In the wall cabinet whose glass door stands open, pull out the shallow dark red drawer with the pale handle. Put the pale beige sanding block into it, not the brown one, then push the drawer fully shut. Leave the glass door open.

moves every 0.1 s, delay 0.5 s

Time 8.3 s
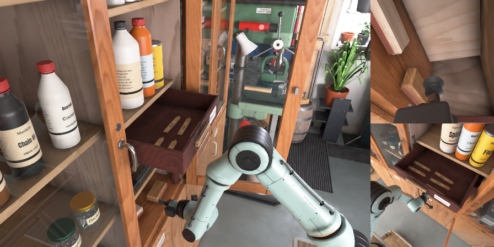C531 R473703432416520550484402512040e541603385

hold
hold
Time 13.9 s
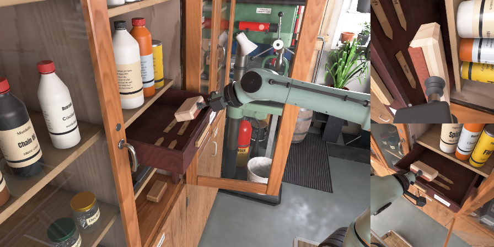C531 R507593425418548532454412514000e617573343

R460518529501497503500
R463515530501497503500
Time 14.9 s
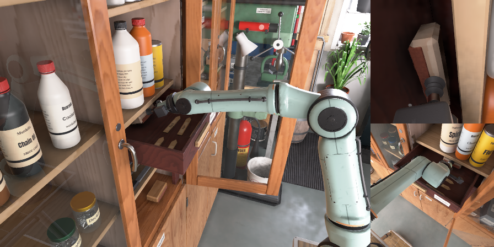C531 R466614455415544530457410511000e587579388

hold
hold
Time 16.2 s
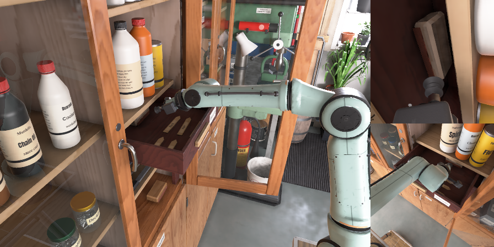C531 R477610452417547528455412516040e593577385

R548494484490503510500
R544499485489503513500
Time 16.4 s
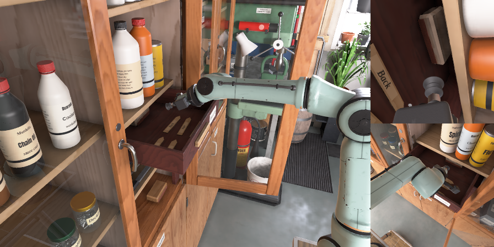C531 R487605449417549527455413519040e599574378

R534505489488503514500
R524512493486503514500
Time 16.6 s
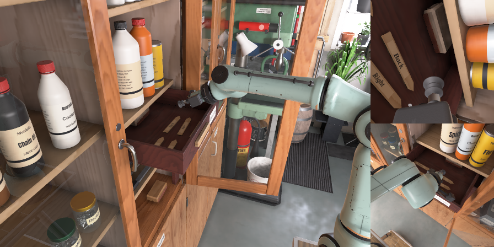C531 R498601445417549527457413524040e603572367

R515520497485504516500
R508526499485504517500
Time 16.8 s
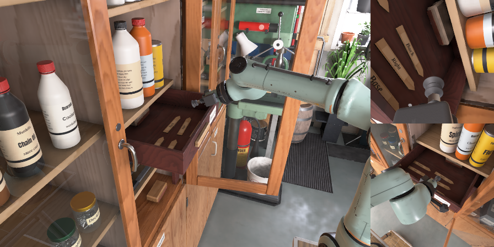C531 R509599441415545526462412530040e605572356

R503526501486503515500
R498522502489502512500
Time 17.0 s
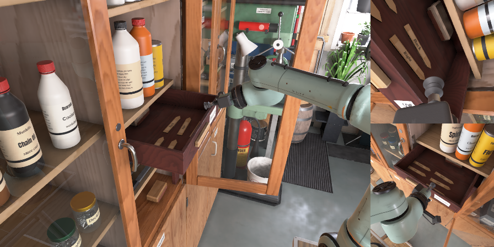C531 R518600438411538525473412539040e606572347

R490513504494502507500
R484505506498501503500
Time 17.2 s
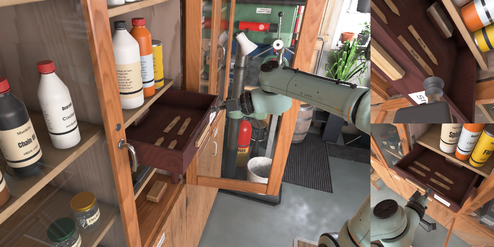C531 R522603437408531523484414549040e608573344

R475501509500501501500
R468499512
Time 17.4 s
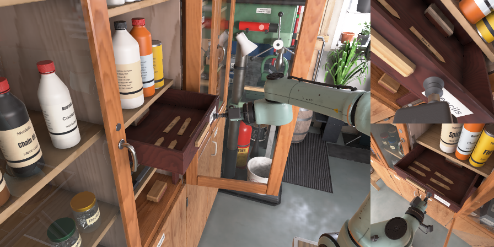C531 R523610437405521524497419559040e609573345

R463499513500501500500
R462499513
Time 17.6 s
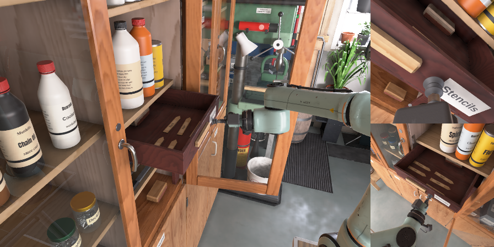C531 R521614438404515524504424565040e609572349

R463499513500501500500
R466499512500502500500
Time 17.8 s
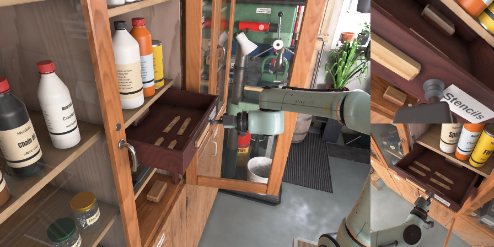C531 R517615440404514524506424565040e608572353

R470499511
R473498509500501500500
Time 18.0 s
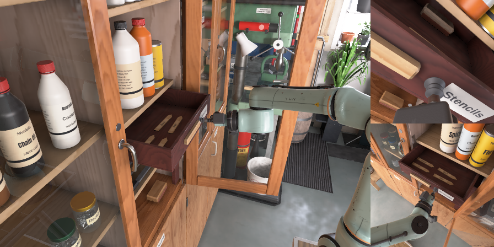C531 R509615443404514525506424565040e607572360

R476499508
R479499507500501500500e493506522
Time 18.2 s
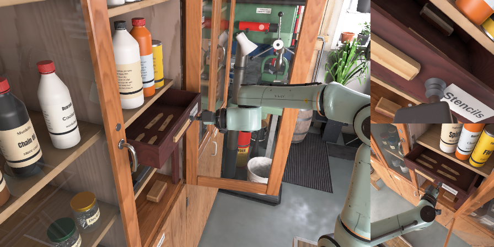C531 R500615446404514526507425565040e605572368

R482499506
R485498505
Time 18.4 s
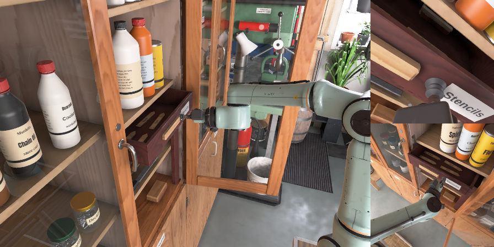C531 R493615449405514527507425565040e603573375

R488498503
R490498502500501500500
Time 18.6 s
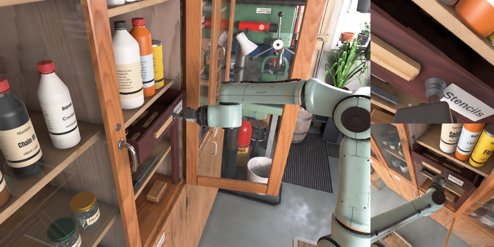C531 R487615451405514528508425565040e600574380

R494499501
R496499500
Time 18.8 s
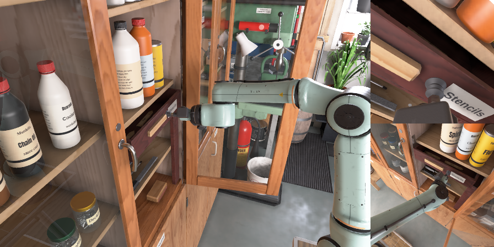C531 R482615453405514528508425565040e598576385

R498499500
R499499500
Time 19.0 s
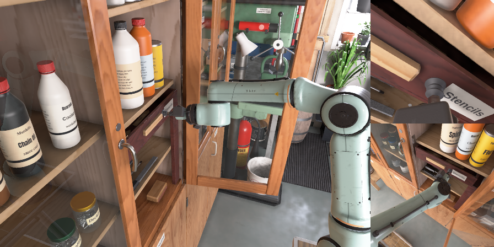C531 R479615454405514528508425565040e597577388

R499499499
R499499499
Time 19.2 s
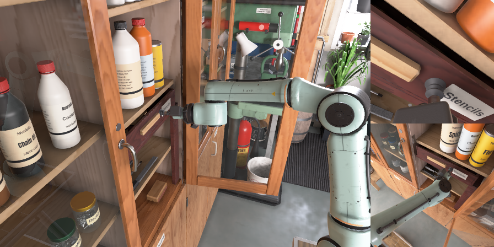C531 R477615455405514529509425565040e595578390

R498498500
R498498500
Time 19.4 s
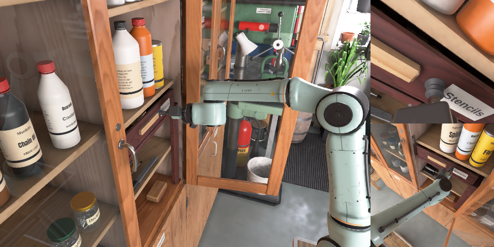C531 R476615455405514529509425565040e595578391

hold
hold
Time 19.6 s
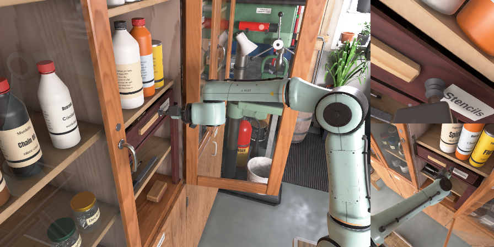C531 R476615455405514529509425565040e595578391

R512498495
R524498490
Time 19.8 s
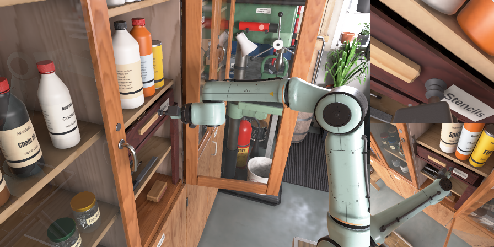C531 R475615455405515529509425565040e594578391

R534499486
R540499484
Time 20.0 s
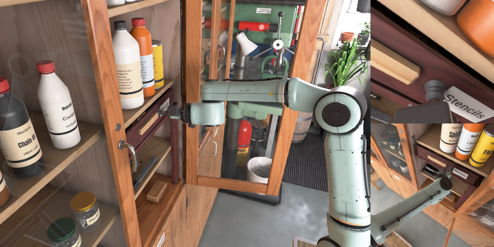C531 R475615455405515529509425565040e594578392

R536499486
R527499489
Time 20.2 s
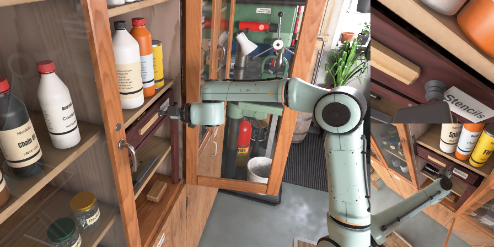C531 R475615455405514529509425565040e594578392

R515499494
hold
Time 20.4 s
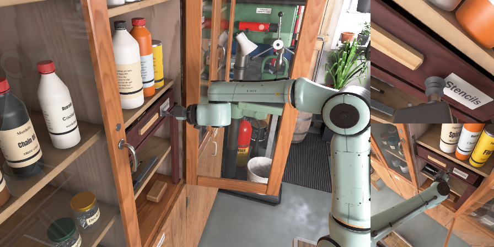C531 R482615453405514529509425565040e597577387

hold
hold
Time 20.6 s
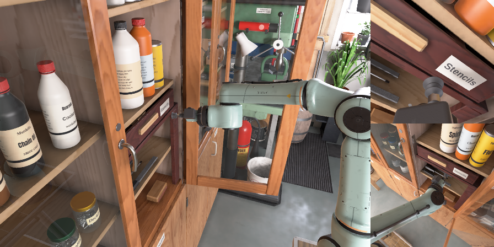C531 R491615449405514529509425565040e601574380

hold
hold
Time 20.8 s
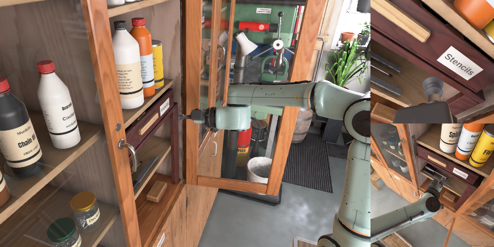C531 R496615448406514529509425565040e603573374

hold
hold
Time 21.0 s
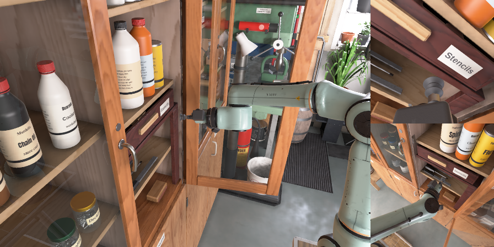C531 R496615448405514529509425565040e603573373

hold
hold
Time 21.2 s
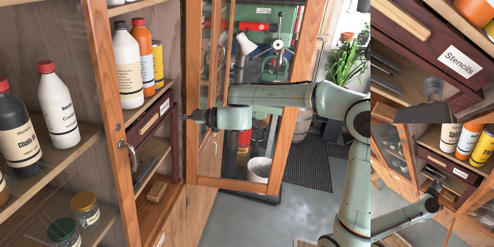C531 R496615448405514529509425565040e603573373

hold
hold
